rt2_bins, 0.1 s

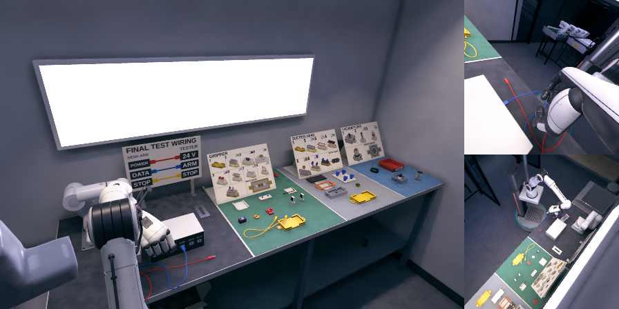R 442 -321 120, -4 -20 -98, -100 -8 6, 7, tips 25 46 154, 25 88 156, 9 62 106, -14 57 94, -30 55 84. Base. Camera -276 101 921, 60 -68 -42, -75 -67 2

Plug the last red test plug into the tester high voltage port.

0 117 109 121 130 120 105 241 128 128 128 128 128 128 128 128 128 128 128 128 128 128 128 128 128 128
